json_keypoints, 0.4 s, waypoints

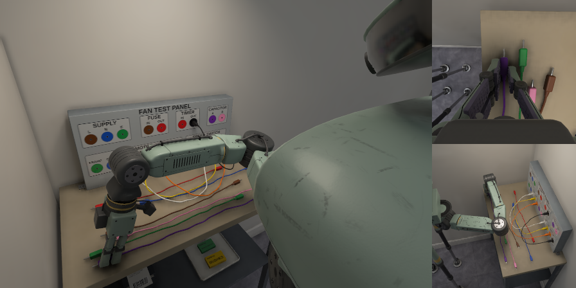R 547 275 24, -1 29 -96, 100 2 0, 12. Base. Camera 122 272 529, 74 -49 -46, -52 -85 7
{"arm": {"points": [548.2, 240.2, 138.6, 531.2, 274.4, 23.7, 563.6, 275.2, 23.7]}, "base": [0.0, 0.0, 0.000]}

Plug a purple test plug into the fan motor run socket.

{"arm": {"points": [549.4, 238.8, 163.7, 538.9, 273.4, 48.8, 559.3, 273.5, 48.8]}}
